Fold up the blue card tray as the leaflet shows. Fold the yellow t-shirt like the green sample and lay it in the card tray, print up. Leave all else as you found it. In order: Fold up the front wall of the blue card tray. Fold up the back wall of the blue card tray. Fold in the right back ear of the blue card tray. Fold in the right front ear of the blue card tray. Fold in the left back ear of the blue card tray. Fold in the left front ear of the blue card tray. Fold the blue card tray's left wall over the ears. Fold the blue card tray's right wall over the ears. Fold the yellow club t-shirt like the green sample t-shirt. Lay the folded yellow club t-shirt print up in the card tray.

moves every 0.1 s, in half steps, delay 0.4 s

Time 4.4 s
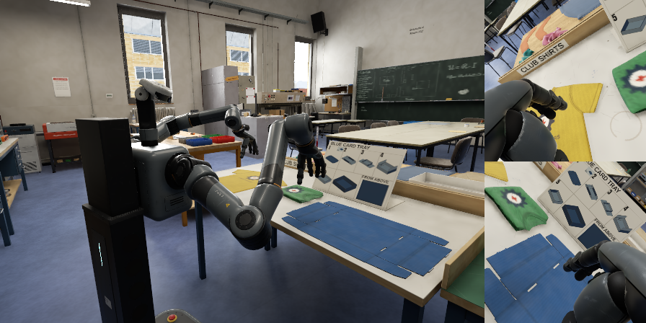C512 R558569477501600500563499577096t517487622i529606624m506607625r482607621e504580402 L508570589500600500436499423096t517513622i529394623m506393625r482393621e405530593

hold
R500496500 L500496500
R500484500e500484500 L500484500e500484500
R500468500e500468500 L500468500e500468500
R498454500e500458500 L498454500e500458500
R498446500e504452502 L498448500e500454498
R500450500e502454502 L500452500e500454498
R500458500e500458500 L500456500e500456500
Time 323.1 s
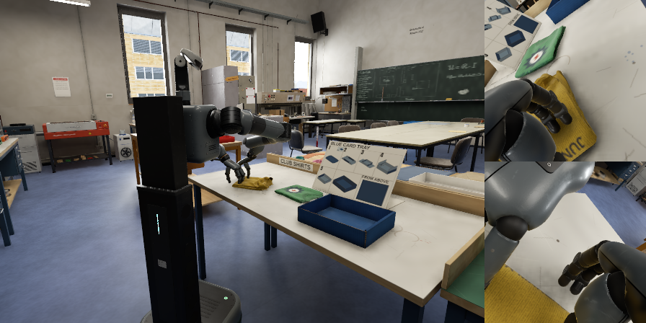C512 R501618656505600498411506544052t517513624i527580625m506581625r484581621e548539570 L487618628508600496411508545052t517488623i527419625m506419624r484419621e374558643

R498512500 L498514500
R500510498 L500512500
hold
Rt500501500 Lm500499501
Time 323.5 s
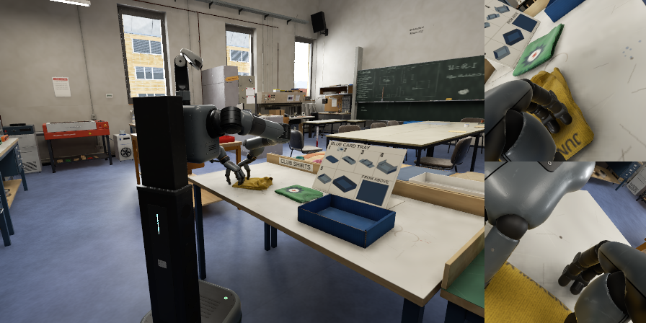C512 R501620656505600498411506545052t517513624i527580625m506581625r484581621e547540570 L487620628508600496411509545052t517488623i527419625m506419624r484419621e374559643

R502508500 L498510500r500500499
hold
Rt500503500i500497500m500497500r500497500 L498510500498500502500t500497500i500503500m500502501r500503500
R502508500498500498500t500505500i500495500m500495500r500495500 L498510502498500498500t500495500i500505500m500504501r500505500
R500508500498500496500t500505500m500495500r500495500 L496510502495500494500t500495500
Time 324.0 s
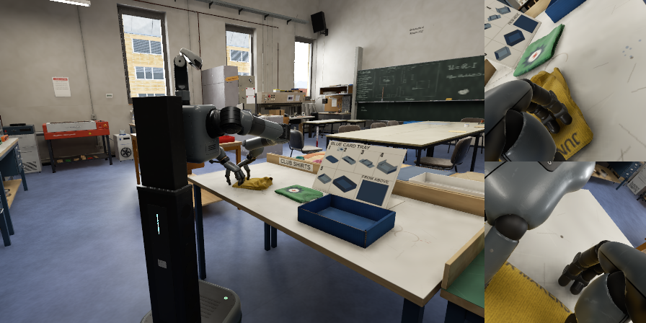C512 R501621656506600498411506544053t517512624i527580625m506581625r484581621e547541571 L487621627509600496411510545052t517488623i527419624m506420624r484419621e374560642

R500508500497500494500t500505500i500495500m500495500r500495500 L496510502495500492500t500495500i500505500m500505500r500505500
R498508500497500494500i500495500m500495500r500495500 L496512502495500494500i500505500m500505500r500505500
R498508500498500496500t500505500i500495500m500495500r500495500 L498512500496500496500i500505500m500505500
R500508500498500498500i500495500m500495500r500494500 L498512500498500496500t500495500i500504500m500505500r500504500
Rt501505500i500495500m500495500r500495500 Li500504500m500505500r500504500
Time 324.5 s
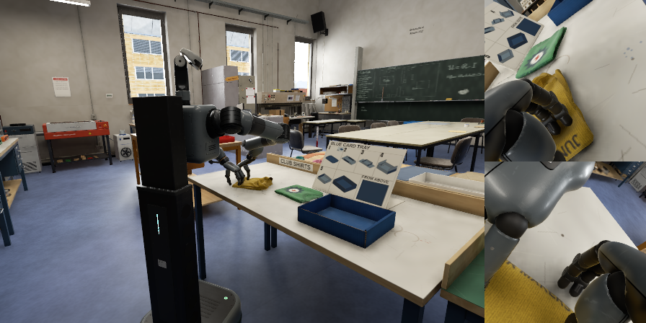C512 R501621656508600497411509545047t517513623i526576625m506577625r485577621e547540571 L487620627512599495411514544047t517485623i526422624m506422625r485423621e373560642

R504508500498500500500t501506500i500495500m500495500r500494500 L500514500t500495500i500505500m500505500r500504500
Ri500495500m500495500r500494500 Lt500495500m500505500r500504500
Rt500506500i500495500m500495500r501494500 Lt500494500i500505500m500505500r500504500
R500506500t500507500i499495500m500495500r501494500 Li500505500m500505500r500504500
